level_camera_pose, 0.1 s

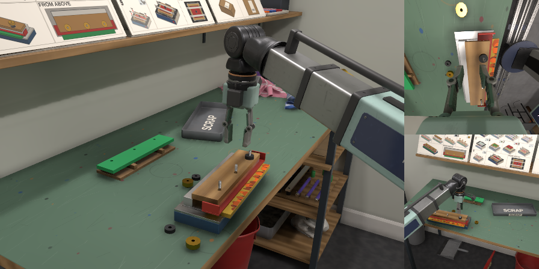R 96 351 893, -1 100 0, 90 1 -44, 34. Base. Camera 469, 1 36 93, 100 -3 0
R524588473499600500590501456034 B500500500

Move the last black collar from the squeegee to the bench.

R531588472500600500590500456034
